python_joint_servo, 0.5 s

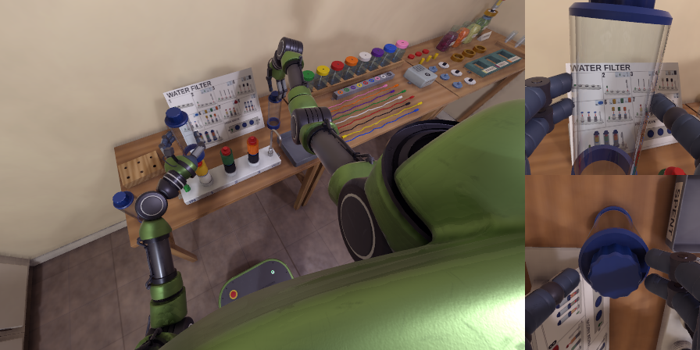R joints 20 56 44 18 -65 151, 788 -451 210, 0 0 -100, -99 -11 0, 54, tips 0 -36 145, 12 35 146, -12 34 146. L joints -14 -5 125 63 -52 39, 584 1 345, 95 -32 0, -32 -95 0, 60, tips 0 39 145, 12 -39 147, -12 -39 147. Torso joints 662. Base. Camera 95 -32 831, 45 -23 -87, -45 -89 0
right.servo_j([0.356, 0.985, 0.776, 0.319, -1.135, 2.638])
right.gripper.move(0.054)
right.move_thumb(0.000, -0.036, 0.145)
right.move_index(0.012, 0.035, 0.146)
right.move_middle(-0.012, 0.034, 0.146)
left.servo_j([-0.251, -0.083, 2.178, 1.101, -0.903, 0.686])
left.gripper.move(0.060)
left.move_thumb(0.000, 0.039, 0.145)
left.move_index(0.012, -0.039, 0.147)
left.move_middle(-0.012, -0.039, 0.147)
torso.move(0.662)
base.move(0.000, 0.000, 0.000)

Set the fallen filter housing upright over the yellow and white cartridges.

right.servo_j([0.356, 0.985, 0.775, 0.320, -1.134, 2.637])
right.move_middle(-0.012, 0.035, 0.146)
left.servo_j([-0.248, -0.142, 2.108, 1.202, -0.853, 0.532])
left.gripper.move(0.045)
left.move_thumb(0.000, 0.022, 0.142)
left.move_index(0.012, -0.022, 0.144)
left.move_middle(-0.012, -0.023, 0.144)
